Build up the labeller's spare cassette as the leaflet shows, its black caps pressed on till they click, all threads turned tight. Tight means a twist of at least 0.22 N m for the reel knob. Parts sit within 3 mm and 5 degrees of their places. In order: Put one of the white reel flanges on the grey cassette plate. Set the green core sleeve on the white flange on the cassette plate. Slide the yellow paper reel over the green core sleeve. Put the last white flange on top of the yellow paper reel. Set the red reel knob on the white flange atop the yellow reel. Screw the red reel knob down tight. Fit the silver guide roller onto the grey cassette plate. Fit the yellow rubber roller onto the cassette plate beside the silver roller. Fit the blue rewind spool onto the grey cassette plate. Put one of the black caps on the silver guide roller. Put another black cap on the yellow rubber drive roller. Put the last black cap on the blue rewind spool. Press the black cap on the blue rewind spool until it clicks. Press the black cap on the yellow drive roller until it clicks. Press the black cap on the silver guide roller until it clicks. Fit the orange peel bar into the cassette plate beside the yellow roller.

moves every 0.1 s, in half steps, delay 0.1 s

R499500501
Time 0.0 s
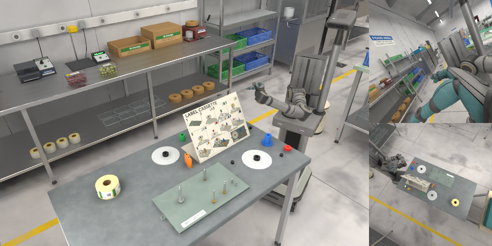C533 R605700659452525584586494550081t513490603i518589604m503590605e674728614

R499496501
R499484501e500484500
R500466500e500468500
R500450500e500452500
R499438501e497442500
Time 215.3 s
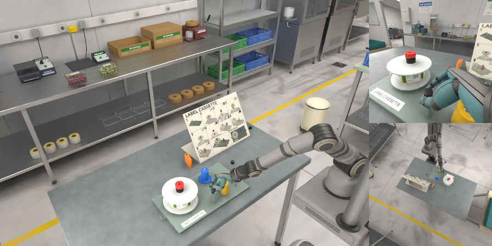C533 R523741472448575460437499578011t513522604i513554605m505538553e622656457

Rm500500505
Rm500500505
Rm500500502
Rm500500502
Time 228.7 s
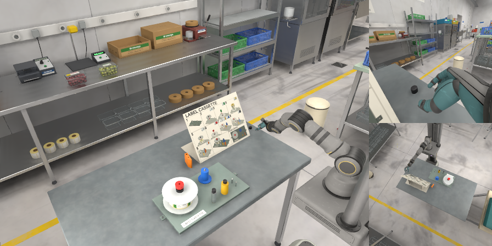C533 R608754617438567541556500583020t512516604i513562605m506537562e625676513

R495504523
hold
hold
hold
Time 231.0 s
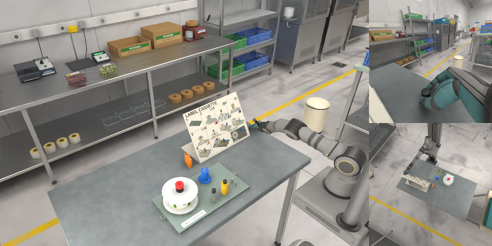C533 R600761627439566544559500581009t513524605i513555605m506537562e625691519

Rt500507498i501493498m500500497
Rt500506498i501494498
R500494500m500500497
R500482500m500500497
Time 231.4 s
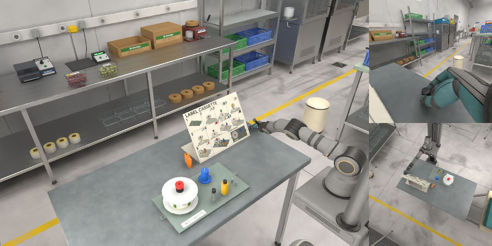C533 R600761627439566544559500581006t514526604i513553605m506537560e625691519

R500462500
R501446501m500500497
R501444501
R501452501
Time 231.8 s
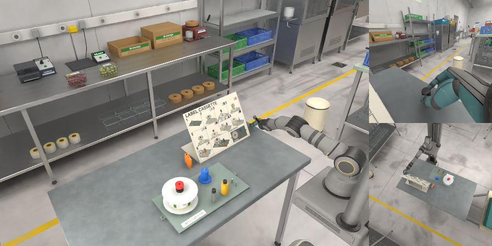C533 R600755628439566544559500581007t513526604i513553605m506537557e625687518

R500472500
R500486500
hold
hold
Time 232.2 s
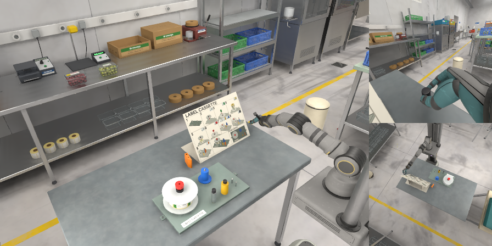C533 R600750628439566544559500581007t513526604i513553605m506537556e627682518

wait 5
R508498483
R515496464500498500500
R522494433500494500500e480452457
R523492406500490500500e479440444
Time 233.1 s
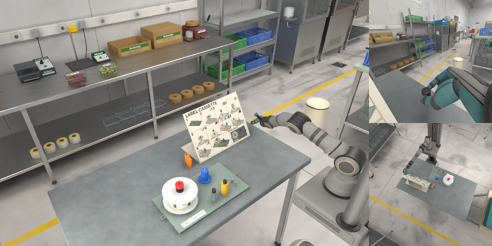C533 R602750624439566544558500581007t513526604i513553605m506537556e626680516

R507488388500486500500m500501499e477438431
R481486380500482500500t501507498i501493498m500501498e478442424
R453484381500480500500t501508498i501492498e478452421
R432484383499478499500t501509498i501491498m500500498e479458420
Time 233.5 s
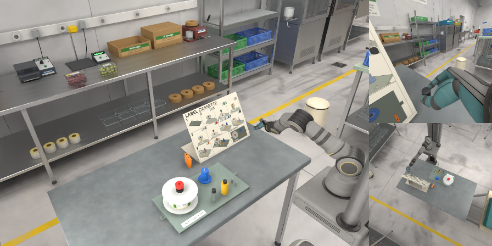C533 R602748605435566539551500586007t513526604i513553605m506538554e622670505

R419484388499478499500t501511497i501489497
R412484389499478501500t501512497i502488496
R411482391499478501500t501509498i502490497
R411482391500478500500t500505499i501494498
